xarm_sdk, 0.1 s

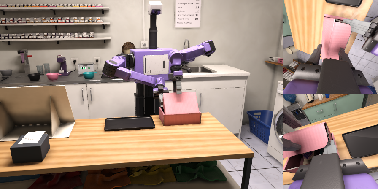R 524 -90 965, 92 -18 -34, -21 -98 -6, 2. L 555 -12 1027, 32 -5 -94, -93 14 -33, 59. Base. Camera 1702 -527 1384, -93 24 -28, 26 97 -1
right.set_servo_cartesian([524.0, -90.1, 964.7, -170.2, -69.7, -21.5])
right.set_gripper_position(15)
left.set_servo_cartesian([555.2, -11.8, 1027.1, -160.8, 0.0, -98.4])
left.set_gripper_position(529)
base.move(0.0, 0.0, 0.0)

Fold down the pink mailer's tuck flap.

right.set_servo_cartesian([524.1, -90.2, 965.8, -169.7, -69.7, -22.0])
right.set_gripper_position(0)
left.set_servo_cartesian([555.6, -11.7, 1024.2, -160.7, 0.0, -98.5])
left.set_gripper_position(531)
base.move(-0.1, 0.0, 0.0)
